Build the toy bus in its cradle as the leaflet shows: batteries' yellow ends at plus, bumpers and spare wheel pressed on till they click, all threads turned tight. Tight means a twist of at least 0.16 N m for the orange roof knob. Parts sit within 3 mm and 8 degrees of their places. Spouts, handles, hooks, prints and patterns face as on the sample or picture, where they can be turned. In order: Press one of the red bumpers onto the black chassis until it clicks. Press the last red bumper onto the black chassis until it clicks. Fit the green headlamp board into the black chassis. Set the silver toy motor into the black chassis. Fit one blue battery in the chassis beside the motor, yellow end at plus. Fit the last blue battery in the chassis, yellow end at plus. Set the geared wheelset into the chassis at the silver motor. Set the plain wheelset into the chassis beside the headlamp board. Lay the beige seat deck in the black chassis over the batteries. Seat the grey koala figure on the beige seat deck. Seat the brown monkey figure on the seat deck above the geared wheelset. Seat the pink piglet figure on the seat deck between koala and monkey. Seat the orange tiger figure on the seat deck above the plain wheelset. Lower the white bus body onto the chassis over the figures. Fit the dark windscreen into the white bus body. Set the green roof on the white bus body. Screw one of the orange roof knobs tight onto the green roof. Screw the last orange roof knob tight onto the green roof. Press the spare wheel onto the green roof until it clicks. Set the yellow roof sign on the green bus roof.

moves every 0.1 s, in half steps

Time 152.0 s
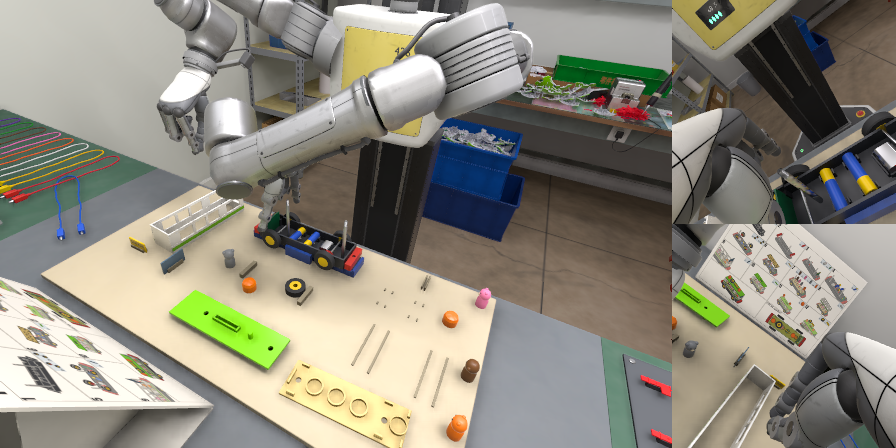C537 R432580419500600500454500411000t517540634i520552635m507547573r489545565e394499507 L479604401500600499460499408073t509510633i517389635m507453580r489457571e541521363

L502478500t501492501i499505501
L504456500500498500500t502490501i500509501
L506434496500496500500t502490500i500510500
L507422486500492502500t501491500i500510500
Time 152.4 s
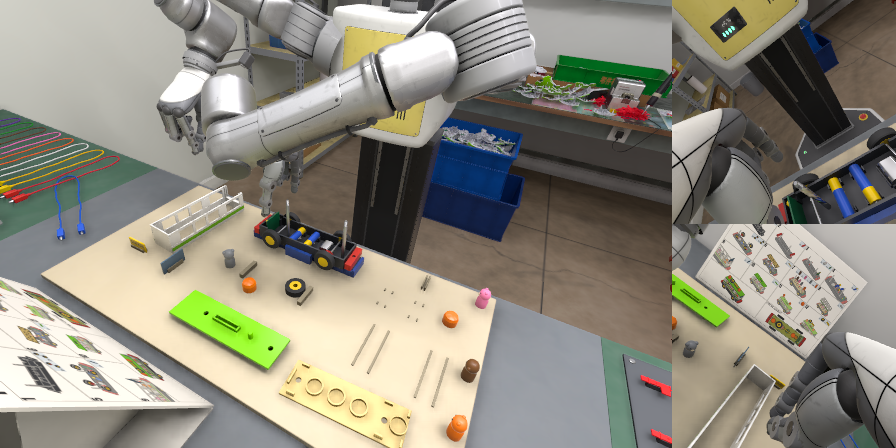C537 R432580419500600500454500411000t517540634i520553635m507547573r489545565e394499507 L479593400499600499462499408055t511498634i516400636m507453580r489457571e543516363

Ri500502500 L518430463502480502500t502491497i500510497e543460489
L528452438502468504500t502491493i500510493
L535480420502460504500t502490491i500510490
L539504413502456504500t502491491i500509491
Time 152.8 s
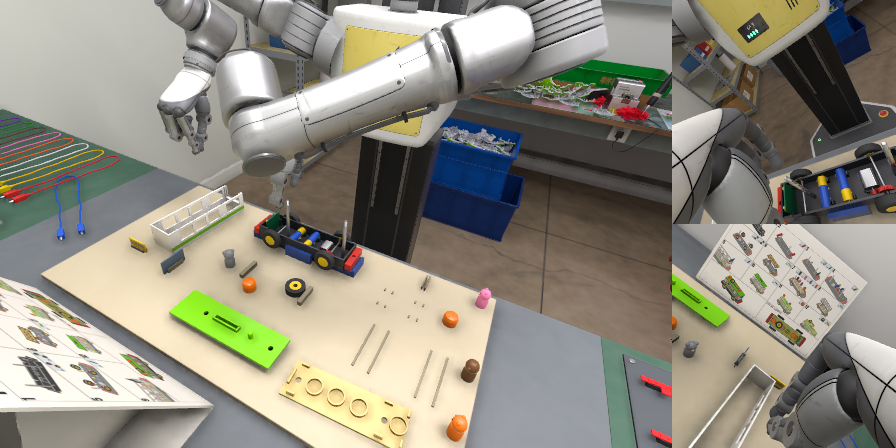C537 R432580419500600500454500411000t517540634i520552635m507547573r489545565e394499507 L483585388497600500482500402037t513486628i516413629m507453580r489457571e557510359

L539520411500454506500t502490494i501509495
L538530409498452506500t502491497i501509498
L538532409498452506500i501510499
L538532409498454506500t501496500i501510500
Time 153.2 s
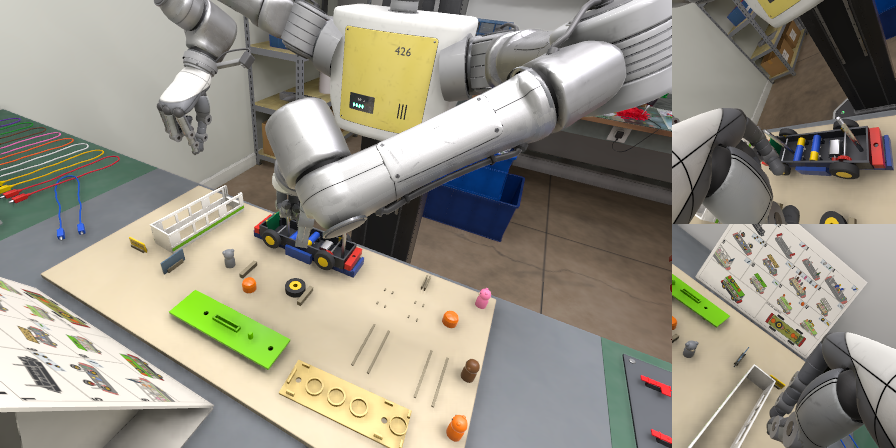C537 R432580419500600500454500411000t517540634i520552635m507547573r489545565e394499507 L492592365493600498522500402020t515475622i517427624m507453580r489457571e575515354

L539532411498454506500t501497500i501505500
L539532411496452506500t501496500i501505500
L537532412496452506500t501494500i500504500
L537532412496454506500
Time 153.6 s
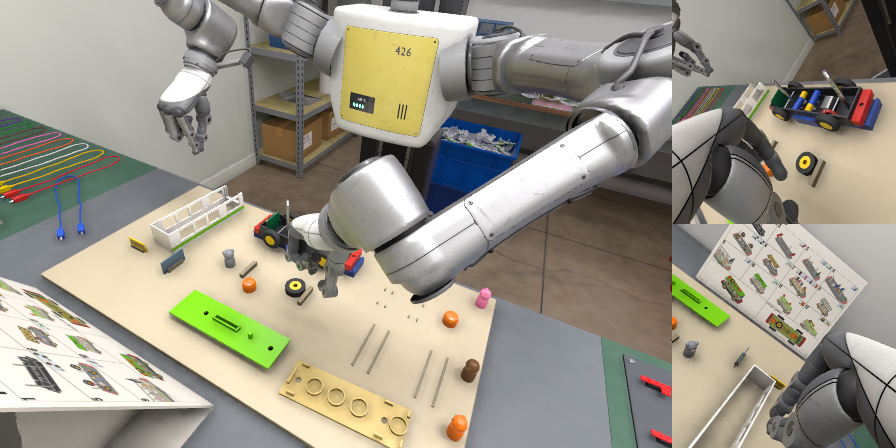C537 R432580419500600500454500411000t517540634i520552635m507547573r489545565e394499507 L500599345490599494555501416011t516470622i518433624m507453580r489457571e590520352

L537532412496454504500t501495500i500502500
L537532412494454504500t501495500
L537532414494454504500t500498500i501504499
L535530418494454504500i500501500
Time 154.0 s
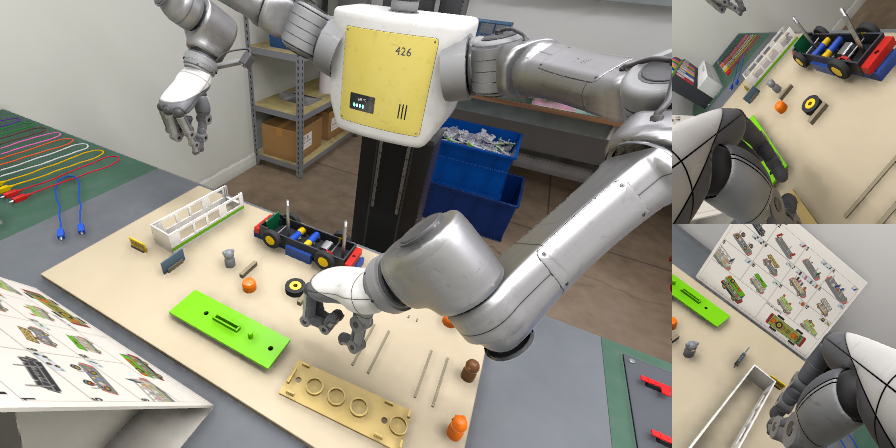C537 R432580419500600500454500411000t517540634i520552635m507547573r489545565e394499507 L508606326491599488580501440005t517465622i519435623m507453580r489457571e600525352

L531530422494458502500t500499500e516514501
L526530434494466502500
L515528459494478502500i500499500
Ri500503500 L507528482496488502500
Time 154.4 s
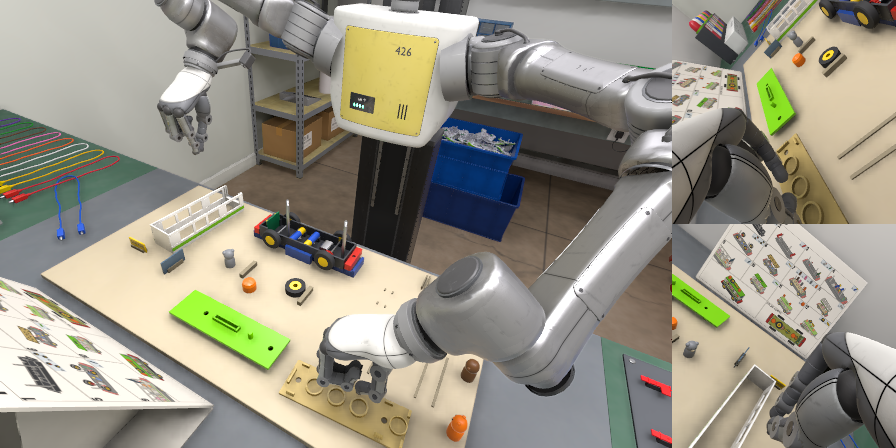C537 R432580419500600500454500411000t517540634i520552635m507547573r489545565e394499507 L512613313492598483591500460005t517464622i519435624m507453580r489457571e603529352

L502516496
hold
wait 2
Ri500502500 L500498502
L500500502
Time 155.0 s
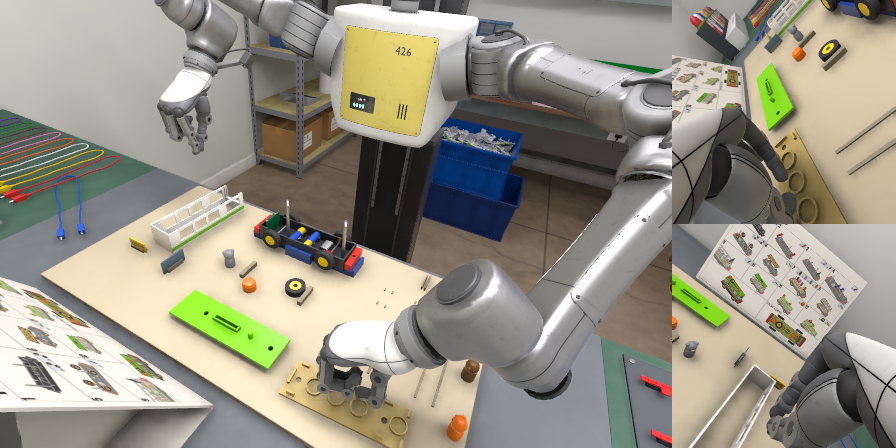C537 R432580419500600500454500411000t517540634i520553635m507547573r489545565e394499507 L512615313492598483592500460005t517464622i519434624m507453580r489457571e603530352

L500512502
L500524500
L500526500
L500522502
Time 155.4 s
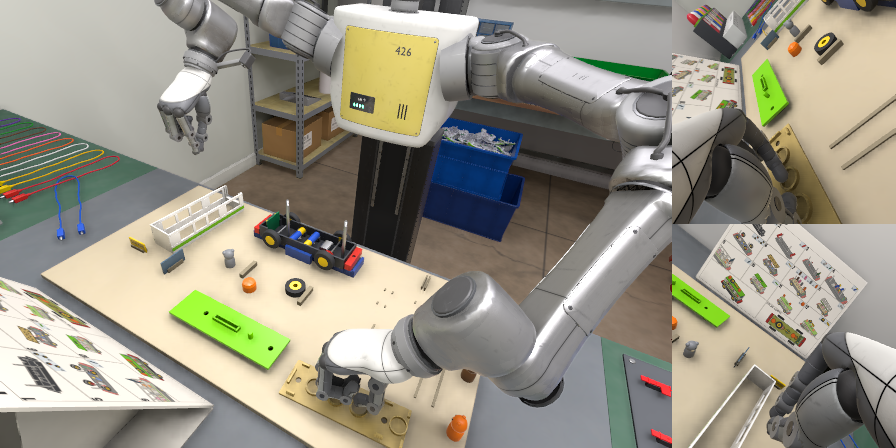C537 R432580419500600500454500411000t517540634i520553635m507547573r489545565e394499507 L512619312492598483592501460005t517464622i519434624m507453580r489457571e602533352

L500512504
hold
L502498502
hold
Lt500499500i500502500
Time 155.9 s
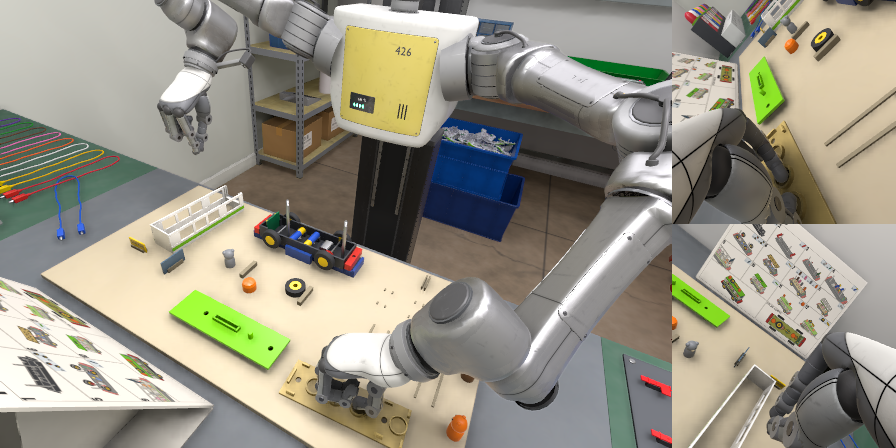C537 R432580419500600500454500411000t517540634i520553635m507547573r489545565e394499507 L512621312492598483592500460005t517464622i519434624m507453580r489457571e602534352

Lt501495500i500505500
hold
Lt501495500i501505500
Lt500498499i500502499
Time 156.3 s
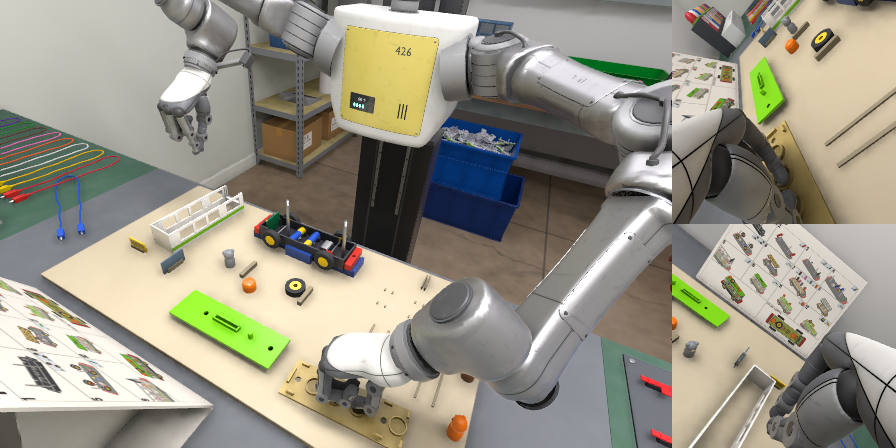C537 R432580419500600500454500411000t517540634i520553635m507547573r489545565e394499507 L512621312492598483592501460000t518462623i519438624m507453580r489457571e602534352

Lt500496498i501505497m500500498r500500498
L500500502500500498500t501495498i501505497m500500496r500500497
Lt500494498i501506497r500500497
Lt501492497i501507497m500500497r500500497
Lt501491497i501508497m500500497r500500497
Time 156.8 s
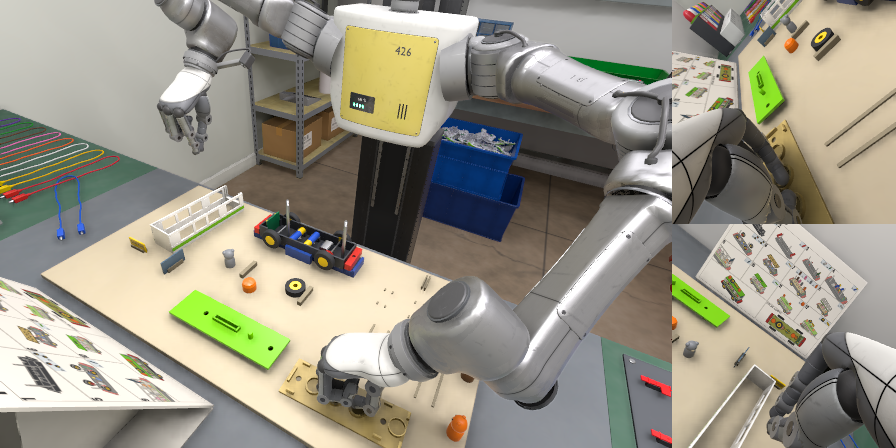C537 R432580419500600500454500411000t517540634i520553635m507547573r489545565e394499507 L512621313493598483592500460000t518462622i519438623m507453576r489457568e602534352

Lt501491497m500500497r500500497
hold
Lt501491497m500500497r500499497
Lm500500497r500502499
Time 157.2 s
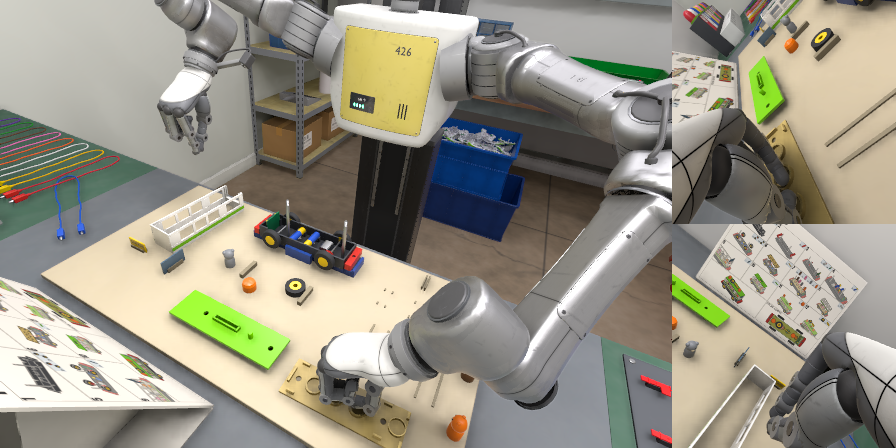C537 R432580419500600500454500411000t517540634i520553635m507547573r489545565e394499507 L512621313493598483592500460000t518462623i519438624m507453572r489456564e602534352

Lr500502499
hold
Lr500501500
Lr500501500
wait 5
L502476502
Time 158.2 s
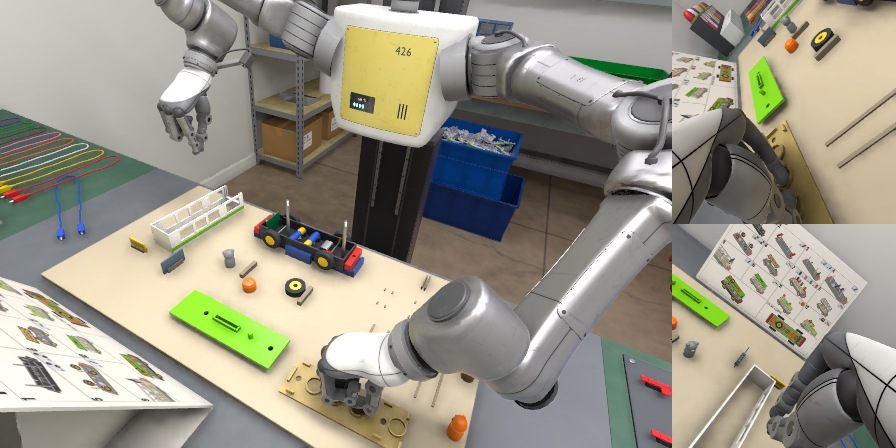C537 R432580419500600500454500411000t517540634i520553635m507547573r489545565e394499507 L512621313493598483592500460000t518461623i519438624m507453570r489459563e602534352

L500448504500504500500
L497420516500518502500
L494406532500534500500
L491416553500558500500
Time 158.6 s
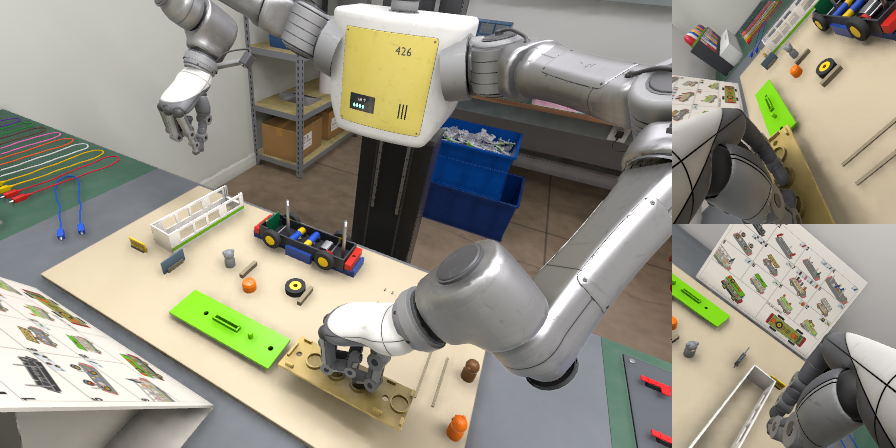C537 R432580419500600500454500411000t517540634i520553635m507547573r489545565e394499507 L511606316490598484586500449000t518461623i519438624m507453570r489459563e603526353

L486436569500580500500
L483458577500590500500
L483472579502592498500
L483480579502592498500
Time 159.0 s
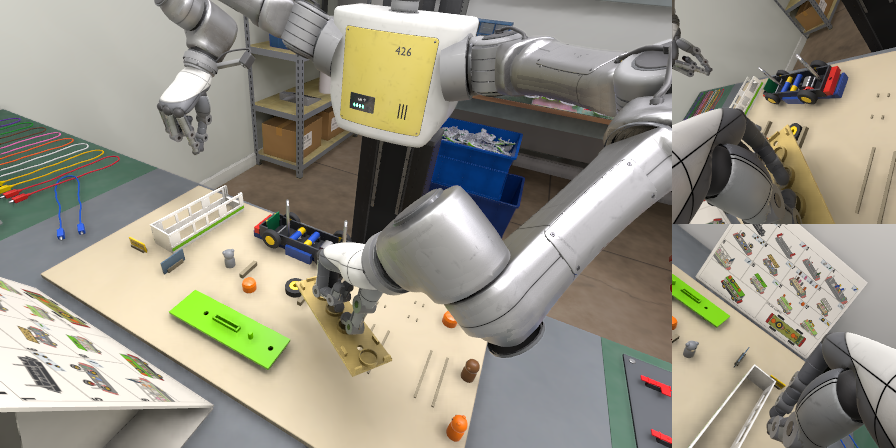C537 R432580419500600500454500411000t517540634i520553635m507547573r489545565e394499507 L508596330483598490547499412000t518461623i519438624m507453570r489459563e594523352

L483484579502592498500e416492499
L483484579502592498500
L483482579500592498500
L481484579500592498500
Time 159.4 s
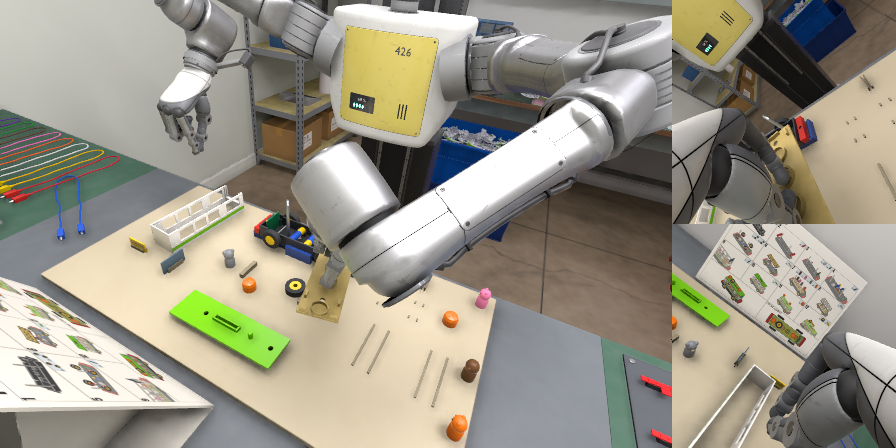C537 R432580419500600500454500411000t517540634i520553635m507547573r489545565e394499507 L504592349481598504472499404000t518461623i519438624m507453570r489459563e578520352

L481484579502590498500
L481482579502590498500
L481484581500592500500e417472525
L481484581500592500500
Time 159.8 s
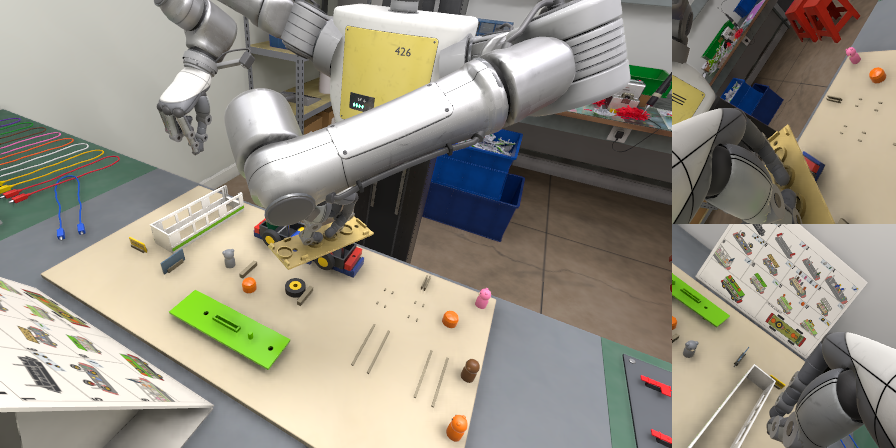C537 R432580419500600500454500411000t517540634i520553635m507547573r489545565e394499507 L500589366488598515418499443000t518461623i519438624m507453570r489459563e562515356

L481482581500592498500
L481482579500592498500
L481486579500588500500e425450549
L485496575500582500500e429448552
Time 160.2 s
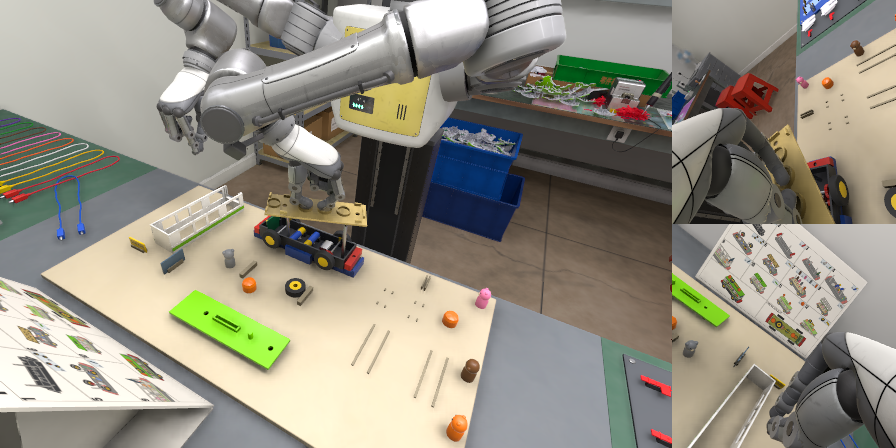C537 R432580419500600500454500411000t517540634i520553635m507547573r489545565e394499507 L496586383501598519400499508000t518461623i519438624m507453570r489459563e546506364

L488506567500574500500e440472542
L493522545500548500500e459502523
L497532520500522500500e473518510
L500522506502508500500
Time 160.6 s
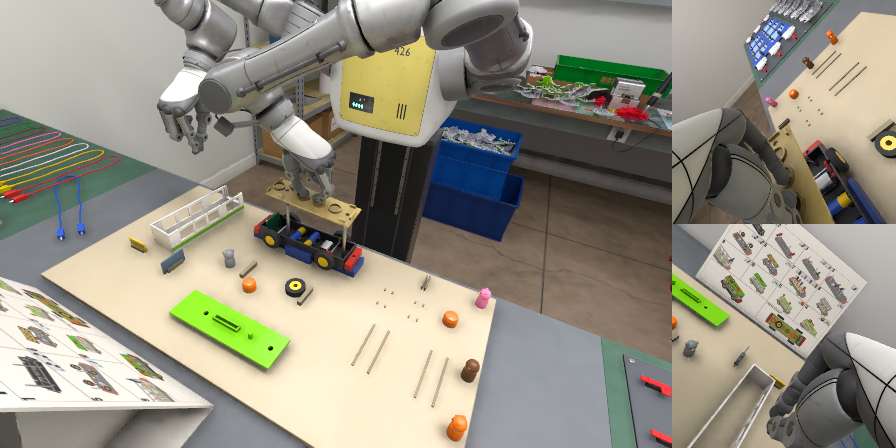C537 R432580419500600500454500411000t517540634i520553635m507547573r489545565e394499507 L494590393508598517410500544000t518461623i519438624m507453570r489459563e537504370

hold
hold
L504498502
hold
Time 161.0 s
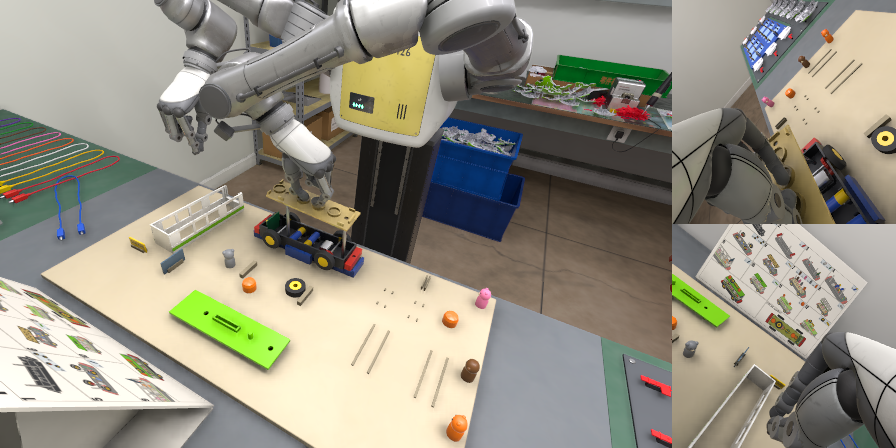C537 R432580419500600500454500411000t517540634i520553635m507547573r489545565e394499507 L494591393508598517411500546000t518461623i519438624m507453570r489459563e536504370

hold
hold
L504500500
hold
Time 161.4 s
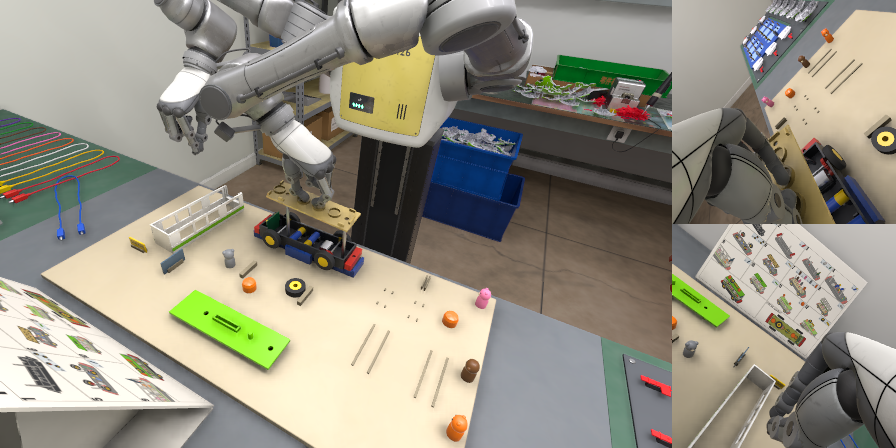C537 R432580419500600500454500411000t517540634i520552635m507547573r489545565e394499507 L494592393508598517411499546000t518461623i519438624m507453570r489459563e537504370

hold
hold
L502500500496500494500
L500502500493500490500
L500506502496500492500
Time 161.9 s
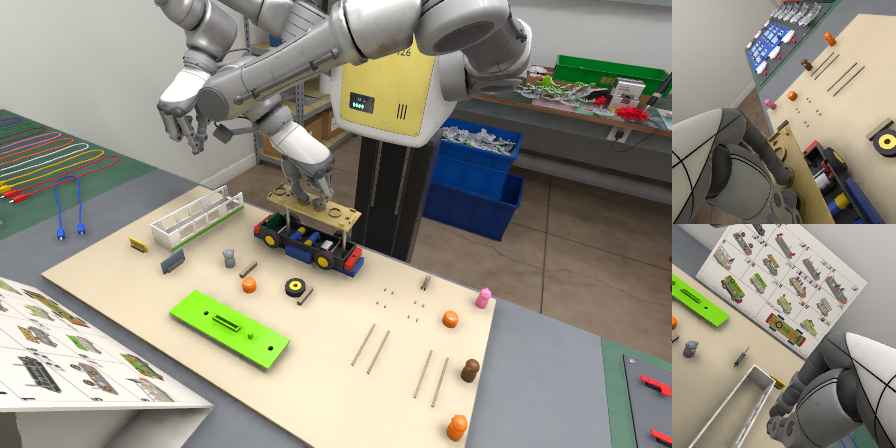C537 R432580419500600500454500411000t517540634i520552635m507547573r489545565e394499507 L494592393512598515411504546000t518461623i519438624m507453570r489459563e534505372

L502508502
L504506502500498500500
L504504502
L502502500500502500500
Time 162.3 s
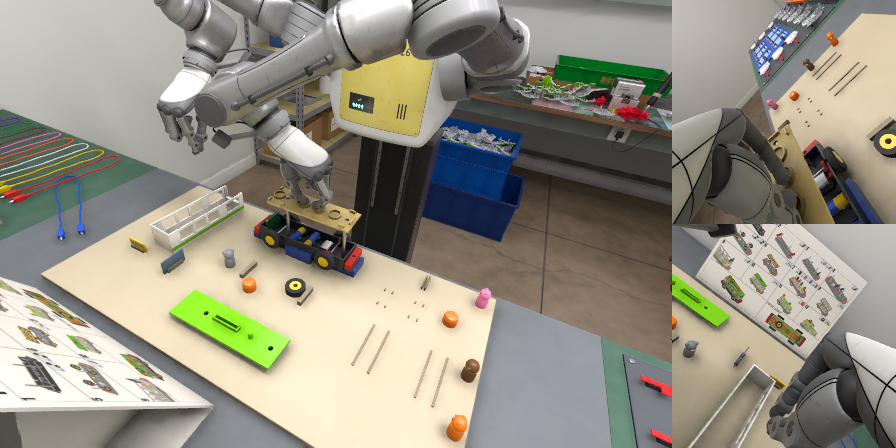C537 R432580419500600500454500411000t517540634i520552635m507547573r489545565e394499507 L494594393513598515411505545000t518461623i519438624m507453570r489459563e533506372

L502502500500504500500
hold
L504502502500498502500
L504502502
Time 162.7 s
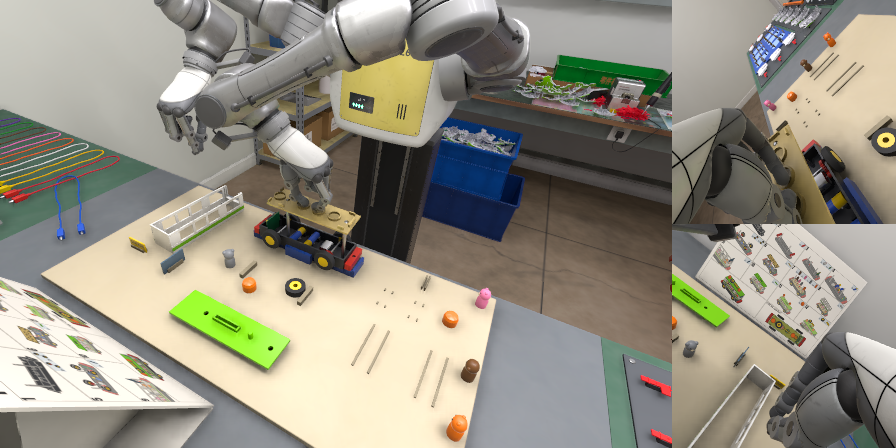C537 R432580419500600500454500411000t517540634i520552635m507547573r489545565e394499507 L494594393513598515411505546000t518461623i519438624m507453570r489459563e533507372

L502502502
hold
hold
hold
hold
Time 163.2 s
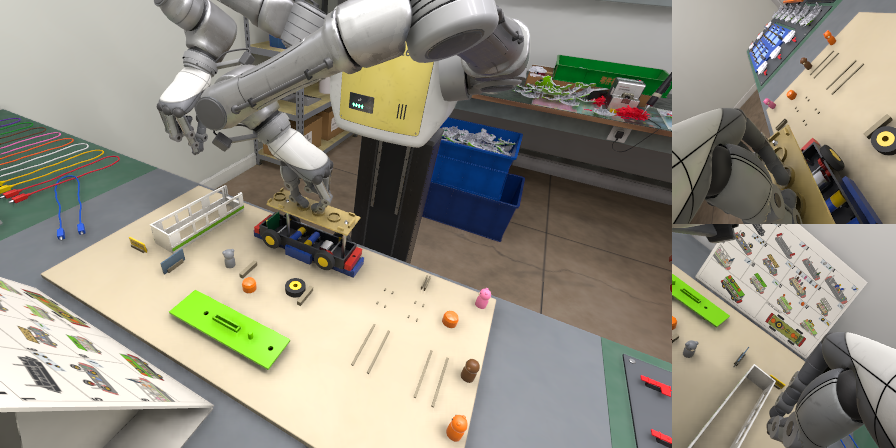C537 R432580419500600500454500411000t517540634i520552635m507547573r489545565e394499507 L494595393513598515411505545000t518461623i519438624m507453570r489459563e533507372

hold
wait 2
L504512502
L504528502498500498500
Ri500503500 L502534502
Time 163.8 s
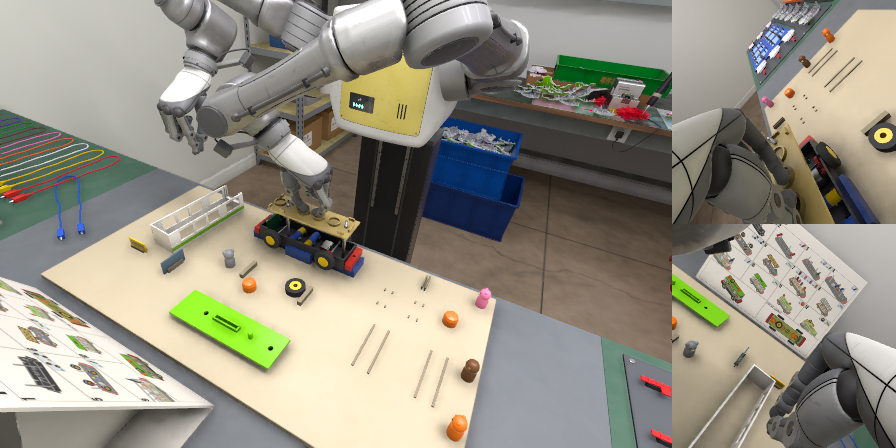C537 R432580419500600500454500411000t517540634i520553635m507547573r489545565e394499507 L494599393514598514411506545000t518461623i519438624m507453570r489459563e532509372

L502534500
L504532500
L504532502
L502532502500500500500
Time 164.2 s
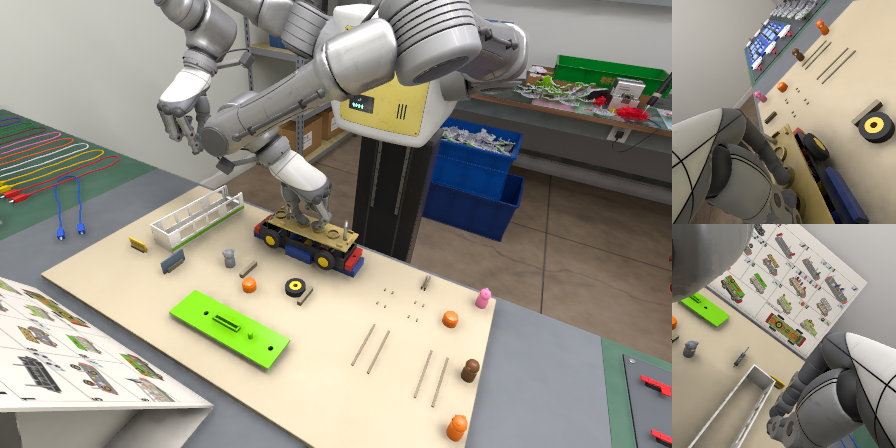C537 R432580419500600500454500411000t517540634i520553635m507547573r489545565e394499507 L494606393514598514411506545000t518461623i519438624m507453570r489459563e530514371

L502530502
L502522502
L504514502
hold
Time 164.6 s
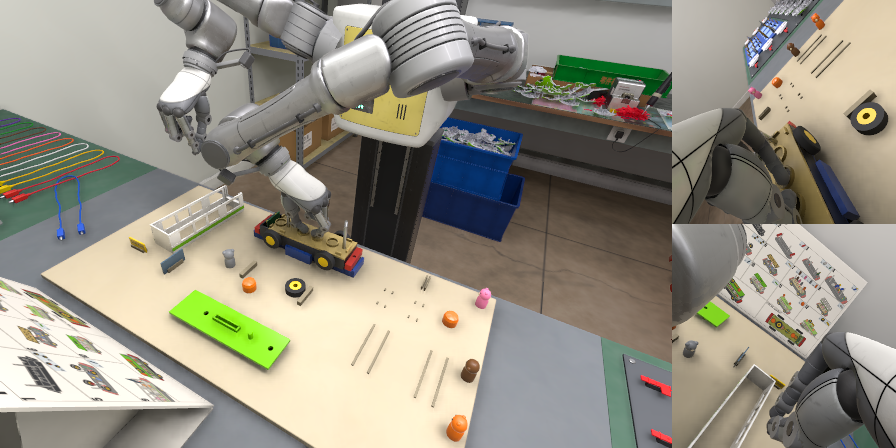C537 R432580419500600500454500411000t517540634i520553635m507547573r489545565e394499507 L494611393514598514411507545000t518461623i519438624m507453570r489459563e529518371

Ri500502500
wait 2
Lt501496498i501504498
Lt500501500i500501500
Li500499500
L502500500t500501500
Lt500501500i500498500
Lt500502500i500498500
Lt499502500i499496500
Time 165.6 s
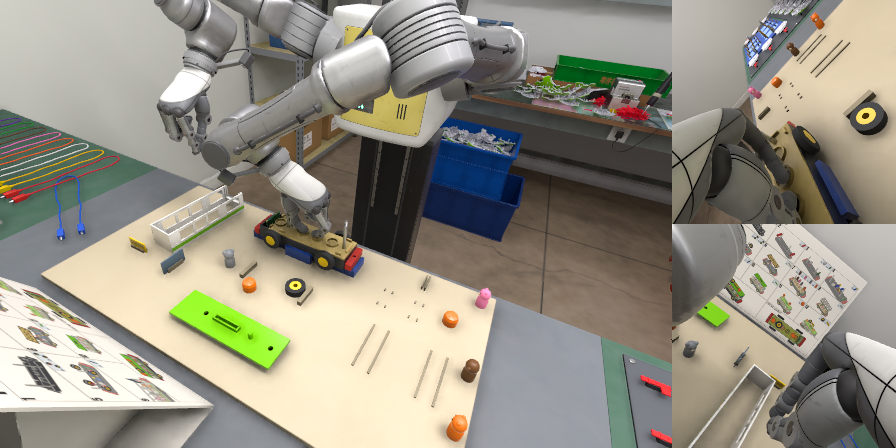C537 R432580419500600500454500411000t517540634i520552635m507547573r489545565e394499507 L494611393514598514411506545002t517463623i519436624m507453570r489459563e529518371

hold
Li500499500m500500503r500499502
hold
hold
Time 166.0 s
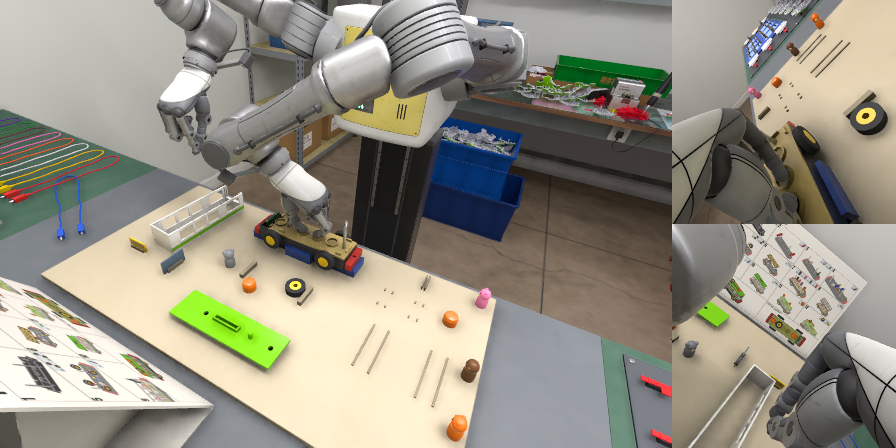C537 R432580419500600500454500411000t517540634i520552635m507547573r489545565e394499507 L494611393514598514411506545005t517464623i518434624m507453572r489459565e529518371

Lm500500502r500500502
L502490502m500500504r500499504
L502478502m500500505r500499504
L502468502m500501504r500499504
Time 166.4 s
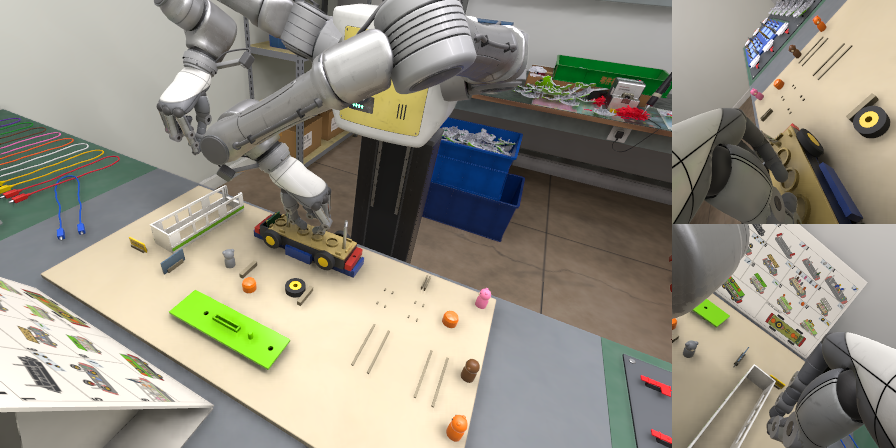C537 R432580419500600500454500411000t517540634i520552635m507547573r489545565e394499507 L494608393514598514411506545005t517464623i519434624m507453577r489458569e529517371

L504464502m499500502r500499502
L504464500m499500502
L502464500r500499501e502474506
Ri500503500 L502464502
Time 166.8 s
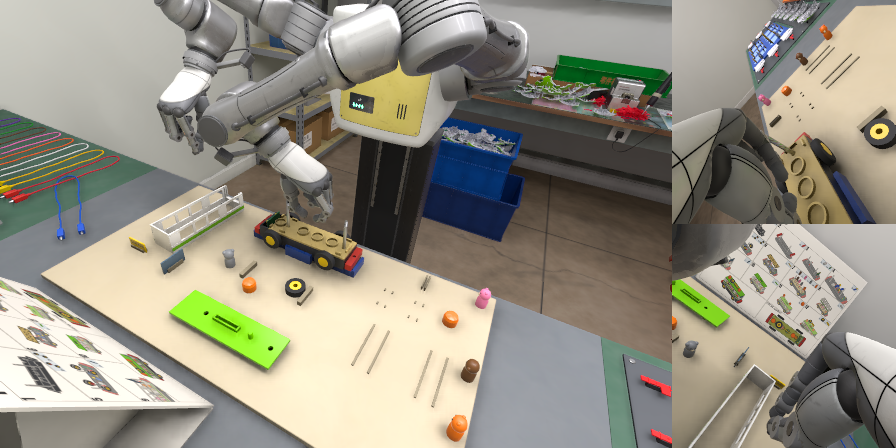C537 R432580419500600500454500411000t517540634i520552635m507547573r489545565e394499507 L494600393514598514411506545005t517464623i519434624m506453579r489456571e531511372

L502464502
L502474500
L504488500
hold
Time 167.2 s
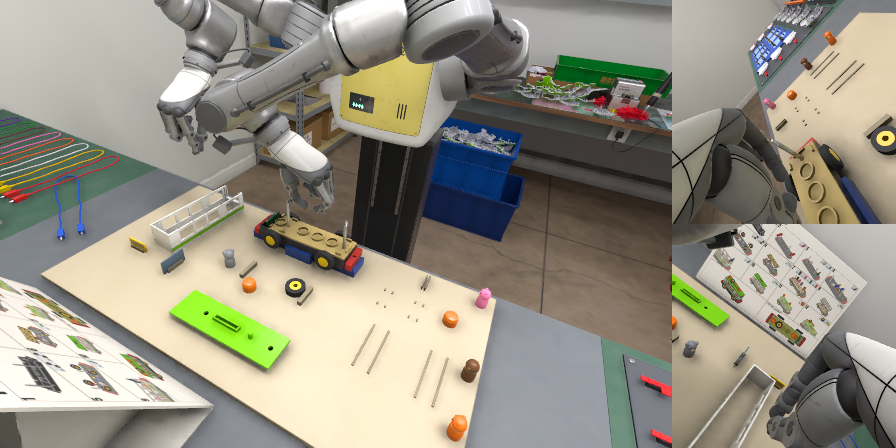C537 R432580419500600500454500411000t517540634i520553635m507547573r489545565e394499507 L494596393514598514411506545005t517464623i519434624m506453579r489456571e532507372

hold
hold
R511506487500496500500t500501499i500504501m500500501r500500501 L519492491498516500500
R520516471498490500500t499494500i499512502m500500503r500499503 L541484477498534502500
R531526454498486500500t498486500i499523503m500500506r500499505 L562476464496550506500
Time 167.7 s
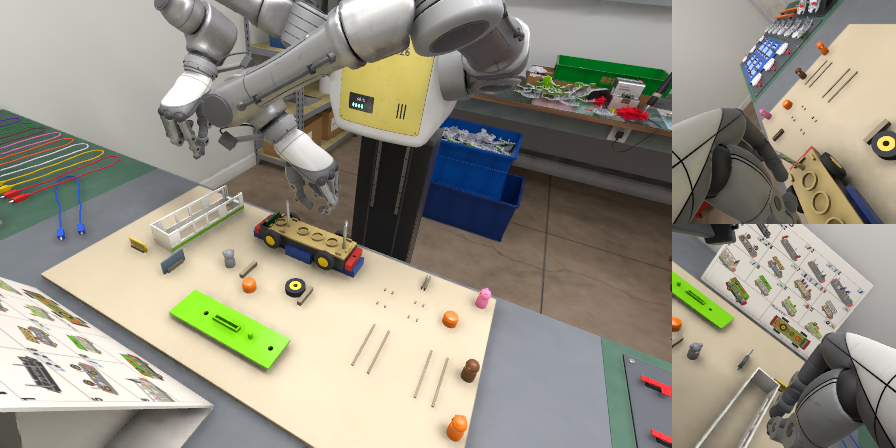C537 R434582416500600500457500410000t517539633i520554635m507547574r489545566e394499502 L498595391515598511417506556005t517464623i519434624m506453579r489456571e535504371

R537530444498482502500t498486500i497523501m500500506r500499505e503502418 L579470455497562508500
R540536435496478502500i497516499e505506412 L589466448497572508500
R544538431496476500500t500497500i498506497e506516409 L593464446497576508500
R546540431496476500500e508522409 L595462446498576508500
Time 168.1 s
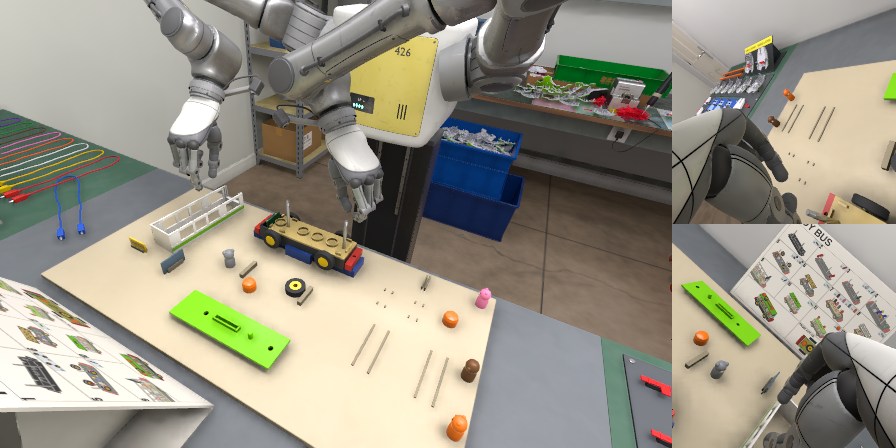C537 R442590402500600499472499404020t514525633i517575636m507547580r489544571e395500483 L515588379511599502456503590005t517464623i519434624m506453579r489456571e559491366

R544542431496476500500t500501501e511530413 L595462446499578510500
R544542429496476500500i499500500e515530417 L597464446501578510500
R542540433494476500500t500501500e517530423 L595464446502576508500e746496531
R536538442494480500500t500501500 L589468448504570508500e746520557
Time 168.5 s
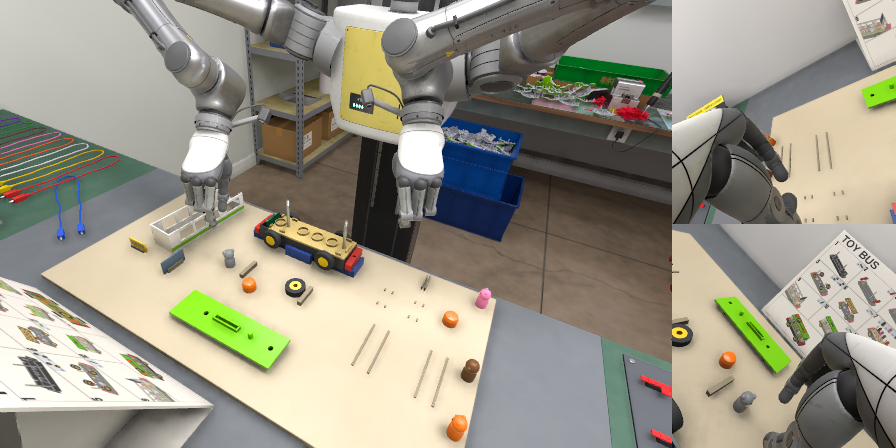C537 R450598388500600497487497401019t515526634i516576636m507547580r489544571e398506465 L533582368505600499506501600005t517464623i519434624m506453579r489456571e606485368

R529534452496484500500t500501500 L579474453504562508500e717542573
R518532469498490500500 L554494469502542504500
R507528486498494500500t500501500 L529510482500522502500
R498518496 L508512494500510502500
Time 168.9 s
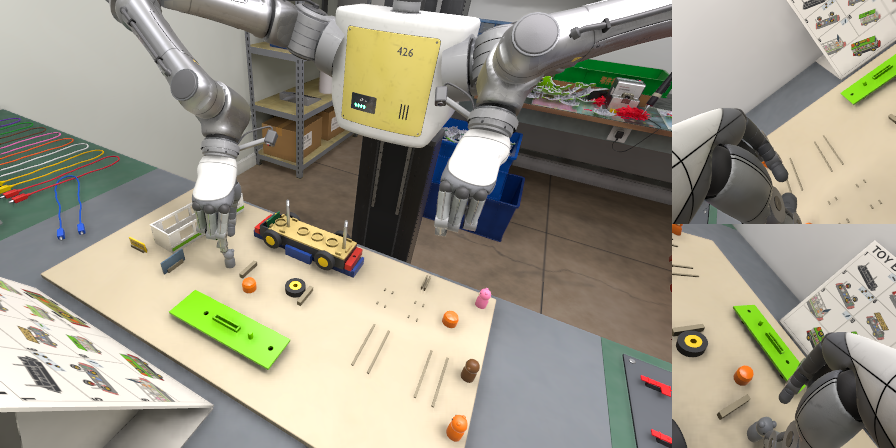C537 R456607379499600496498496400018t515527634i516576636m507547580r489544571e401511456 L548579359500600500545500589005t517464623i519434624m506453579r489456571e638492379

hold
R500498502
hold
hold
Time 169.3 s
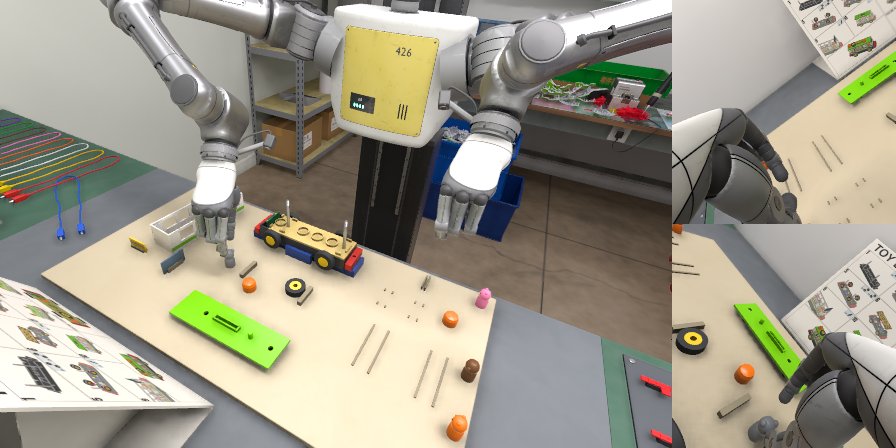C537 R456608379500600495499495400018t515527634i516576636m507547580r489544571e401512456 L548580359500600500547500589005t517464623i519434624m506453579r489456571e640493379

hold
R498498504 L498498502
R496498504 L496498502
hold
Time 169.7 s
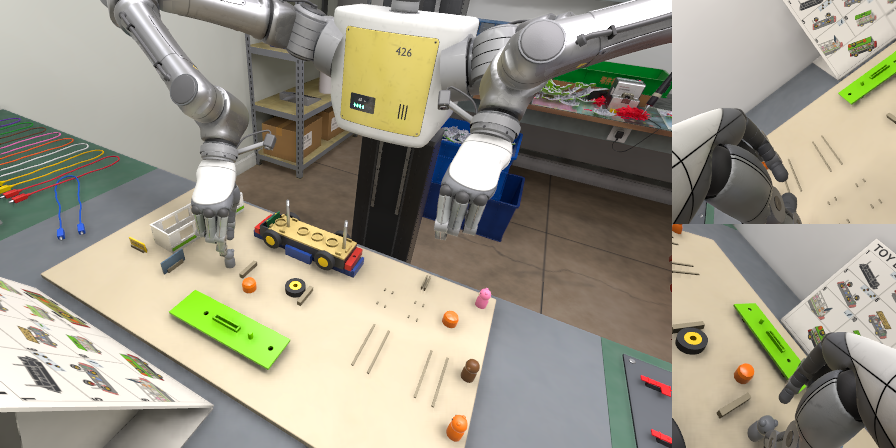C537 R455608379500600495498495400018t515527634i516576636m507547580r489544571e400512456 L547580359499600500546500589005t517464623i519434624m506453579r489456571e639493379

hold
hold
R502514502
R502528502
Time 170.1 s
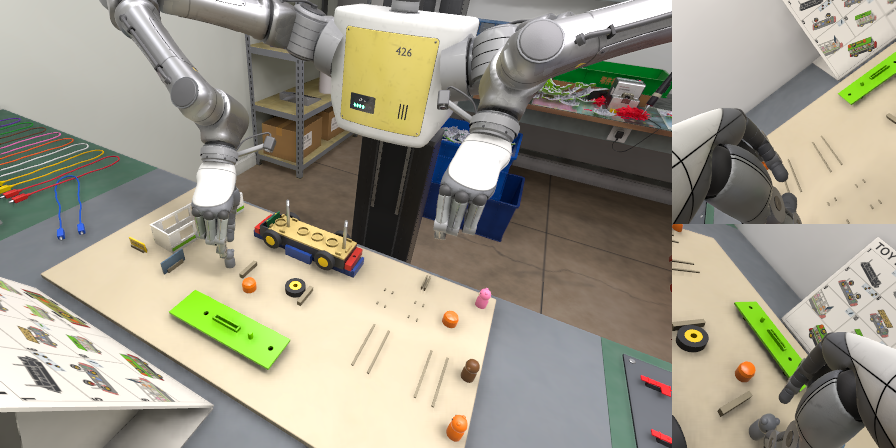C537 R455610379500600495499495400018t515527634i516576636m507547580r489544571e400513456 L547580359499600500546500589005t517464623i519434624m506453579r489456571e639493379

R500532502
R500530502
R500526504
R500522504
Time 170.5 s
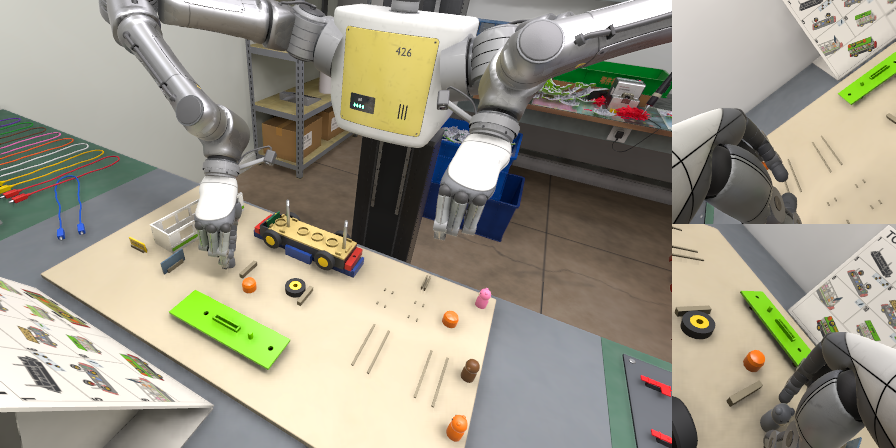C537 R455616379500600495499495400018t515527634i516576636m507547580r489544571e400518454 L547580359500600500546500589005t517464623i519434624m506453579r489456571e639493379

R500512502
hold
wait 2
Rt500502500i500497500
Rt501504500i500496500
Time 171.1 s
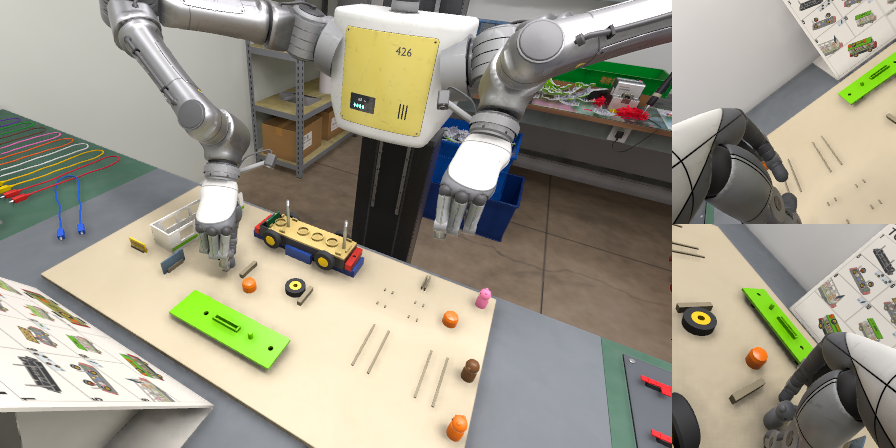C537 R455617379500600495499495400016t515528634i516574636m507547580r489544571e400520454 L547580359499600500546500589005t517464623i519434624m506453579r489456571e639493379

Ri500495500
Rt500504500i500495500
Rt500503500i500495500
Rt500503500i500495500
